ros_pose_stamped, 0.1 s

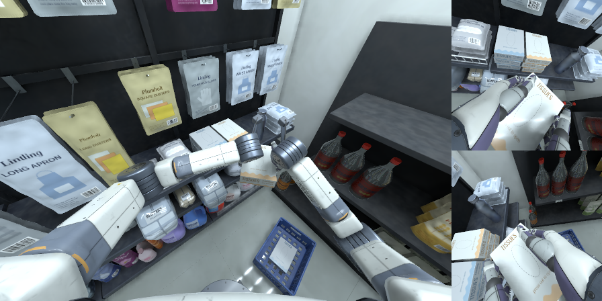R 568 -152 1018, 51 56 -65, 32 -83 -46, 30, tips 69 87 87, 32 127 112, 6 137 116, -21 129 112, -46 109 96. L 571 -140 1016, 28 -71 -65, -60 -66 46, 30, tips 68 -88 86, 32 -128 110, 6 -138 117, -21 -129 111, -46 -109 97. Base. Head 0 45. Camera 132 0 1483, 71 0 -71, 0 -100 0
right_pose: {position: {x: 0.5682, y: -0.1520, z: 1.0177}, orientation: {x: -0.905, y: -0.081, z: -0.310, w: 0.281}}
right_gripper: {position: 0.0299}
right_thumb: {thumb_x: 0.0686, thumb_y: 0.0875, thumb_z: 0.0867}
right_index: {index_x: 0.0319, index_y: 0.1273, index_z: 0.1124}
right_middle: {middle_x: 0.0057, middle_y: 0.1374, middle_z: 0.1165}
right_ring: {ring_x: -0.0206, ring_y: 0.1293, ring_z: 0.1116}
right_little: {little_x: -0.0456, little_y: 0.1094, little_z: 0.0963}
left_pose: {position: {x: 0.5711, y: -0.1399, z: 1.0160}, orientation: {x: 0.874, y: -0.249, z: 0.253, w: 0.333}}
left_gripper: {position: 0.0301}
left_thumb: {thumb_x: 0.0681, thumb_y: -0.0879, thumb_z: 0.0863}
left_index: {index_x: 0.0317, index_y: -0.1285, index_z: 0.1104}
left_middle: {middle_x: 0.0057, middle_y: -0.1375, middle_z: 0.1165}
left_ring: {ring_x: -0.0208, ring_y: -0.1290, ring_z: 0.1113}
left_little: {little_x: -0.0459, little_y: -0.1095, little_z: 0.0966}
base: {forward: 0.0000, left: 0.0000, turn_left: 0.000}
head: {pan: 0.000, tilt: 0.785}

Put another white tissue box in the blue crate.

right_pose: {position: {x: 0.5678, y: -0.1455, z: 1.0179}, orientation: {x: -0.900, y: -0.079, z: -0.312, w: 0.293}}
right_gripper: {position: 0.0282}
right_thumb: {thumb_x: 0.0686, thumb_y: 0.0881, thumb_z: 0.0861}
right_index: {index_x: 0.0325, index_y: 0.1308, index_z: 0.1095}
right_middle: {middle_x: 0.0058, middle_y: 0.1327, middle_z: 0.1194}
right_ring: {ring_x: -0.0205, ring_y: 0.1269, ring_z: 0.1127}
right_little: {little_x: -0.0438, little_y: 0.1002, little_z: 0.1017}
left_pose: {position: {x: 0.5678, y: -0.1470, z: 1.0172}, orientation: {x: 0.869, y: -0.246, z: 0.254, w: 0.345}}
left_gripper: {position: 0.0286}
left_thumb: {thumb_x: 0.0675, thumb_y: -0.0884, thumb_z: 0.0861}
left_index: {index_x: 0.0318, index_y: -0.1292, index_z: 0.1097}
left_middle: {middle_x: 0.0061, middle_y: -0.1341, middle_z: 0.1194}
left_ring: {ring_x: -0.0200, ring_y: -0.1278, ring_z: 0.1125}
left_little: {little_x: -0.0433, little_y: -0.0987, little_z: 0.1032}
base: {forward: 0.0000, left: 0.0000, turn_left: -0.024}
head: {pan: 0.002, tilt: 0.786}
